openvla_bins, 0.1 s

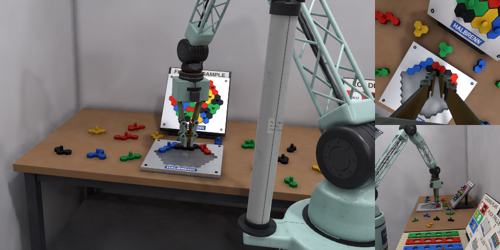R 0 57 1507, -5 94 34, 95 -5 30, 11. Base. Camera 609, 5 -94 -34

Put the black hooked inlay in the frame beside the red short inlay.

128 128 128 128 128 128 38 128 128 128
